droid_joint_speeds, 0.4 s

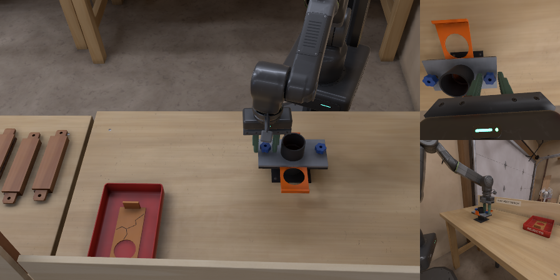R joints -6 32 83 0 66 162, 556 -10 87, 0 0 -100, 42 -91 0, 35. Torso joints 331. Base. Camera 1215 213 972, -55 -32 -78, -43 90 -6

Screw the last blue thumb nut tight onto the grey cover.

[0.00, 0.01, 0.00, 0.00, -0.01, -1.98, 0.68, 0.000, 0.000, 0.000, 0.000]
